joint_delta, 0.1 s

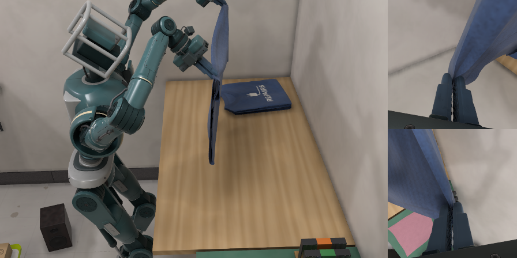R joints 144 40 -90 96 -85 100 -28, 449 -194 1411, 69 -10 -71, 71 -9 70, 4. L joints 148 50 -111 81 -101 90 -65, 533 415 1412, 67 39 -63, -71 9 -70, 4. Torso joints 433. Base. Camera 376 -1383 2079, 0 80 -60, 100 -3 -3

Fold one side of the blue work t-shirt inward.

R471517491481453457453502 L472468502482481470540496 B500500500
